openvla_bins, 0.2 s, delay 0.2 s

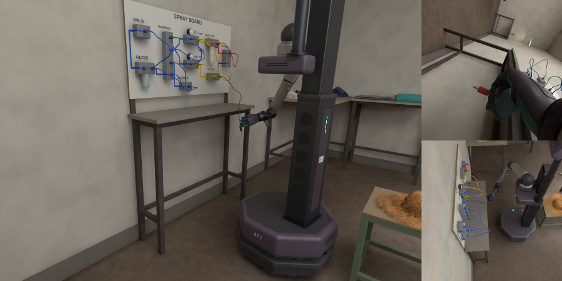R 196 -98 1719, -85 27 46, -43 18 -89, 0, tips 17 36 107, 19 52 108, 7 45 64, -10 43 57, -22 41 52. Base. Camera 996, 2 -97 -25

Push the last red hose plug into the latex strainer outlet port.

134 123 129 134 124 129 0 128 128 128 128 128 128 128 128 128 128 128 128 128 128 128 128 128 128
